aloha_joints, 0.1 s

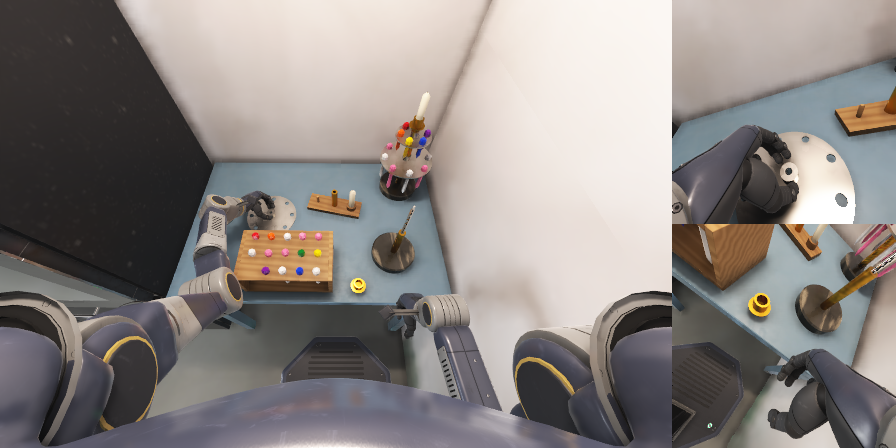R joints -4 -34 1 116 0 -69 4, 213 -190 63, -42 1 -91, 91 0 -42, 41, tips 15 19 124, 24 75 126, 7 74 125, -10 40 66, -22 39 60. L joints 14 34 11 35 39 -46 -37, 611 247 26, 1 -42 -91, -100 -2 0, 34, tips 15 -23 124, 24 -72 125, 6 -73 125, -10 -40 65, -21 -39 59. Torso joints 700. Base. Head 0 59. Camera 100 0 786, 52 0 -86, 0 -100 0
[0.242, 0.588, 0.194, 0.613, 0.686, -0.810, -0.654, 0.36, 0.015, -0.023, 0.124, 0.024, -0.072, 0.125, 0.006, -0.073, 0.125, -0.010, -0.040, 0.065, -0.021, -0.039, 0.059, -0.072, -0.595, 0.019, 2.018, 0.002, -1.210, 0.062, 0.42, 0.015, 0.019, 0.124, 0.024, 0.075, 0.126, 0.007, 0.074, 0.125, -0.010, 0.040, 0.066, -0.022, 0.039, 0.060, 0.700, 0.000, 0.000, 0.000, 0.000, 1.028]

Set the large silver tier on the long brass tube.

[0.238, 0.590, 0.195, 0.602, 0.690, -0.799, -0.660, 0.38, 0.015, -0.021, 0.124, 0.024, -0.073, 0.125, 0.007, -0.073, 0.125, -0.010, -0.040, 0.066, -0.021, -0.039, 0.060, -0.072, -0.596, 0.019, 2.018, 0.002, -1.209, 0.062, 0.42, 0.015, 0.018, 0.124, 0.024, 0.075, 0.126, 0.007, 0.074, 0.125, -0.010, 0.040, 0.065, -0.021, 0.039, 0.059, 0.701, 0.000, 0.000, 0.000, 0.000, 1.027]
